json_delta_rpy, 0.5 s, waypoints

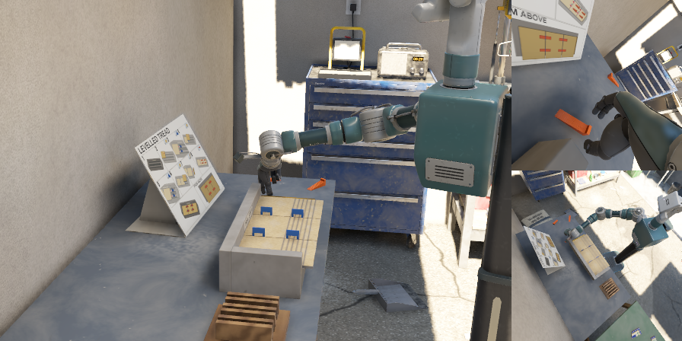R 669 -306 56, -11 -9 -99, 60 -80 0, 48, tips 15 15 124, 24 78 125, 7 78 125, -10 40 66, -21 39 60. Base. Camera -202 1485 809, 43 -84 -32, -89 -46 1

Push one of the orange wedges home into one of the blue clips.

{"arm": {"position": {"x": 0.6, "y": -3.8, "z": -36.3}, "rotation": {"roll": -0.5, "pitch": -0.9, "yaw": 0.5}, "grip": 0.30, "thumb": {"thumb_x": 0.1, "thumb_y": 9.2, "thumb_z": 0.0}, "index": {"index_x": 0.0, "index_y": -10.6, "index_z": 0.9}, "middle": {"middle_x": 0.0, "middle_y": -9.9, "middle_z": 0.0}, "ring": {"ring_x": -0.1, "ring_y": 0.0, "ring_z": -0.1}, "little": {"little_x": -0.1, "little_y": 1.0, "little_z": -1.3}}, "base": {"forward": 0.2, "left": 0.4, "turn_left": 0.0}}
